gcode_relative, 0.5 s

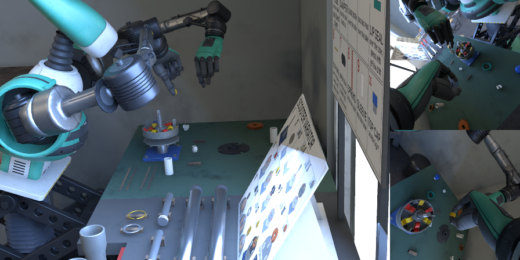R 402 131 188, 32 2 -95, -10 100 -1, 2, tips 15 34 124, 16 57 126, 7 45 62, -10 42 56, -22 41 51. L 489 261 172, 1 0 -100, 34 94 1, 7, tips 15 -31 124, 16 -63 125, 6 -43 74, -10 -41 66, -21 -39 60. Base. Camera 623 -1530 626, -9 94 -32, 99 7 -7

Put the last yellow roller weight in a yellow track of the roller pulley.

T1 G91 G1 X-5.5 Y-5.1 Z-4.1 A0.1 B0.7 C38.2 S0.0
T2 G91 G1 X0.0 Y0.0 Z0.0 A0.0 B0.0 C0.0 S7.2
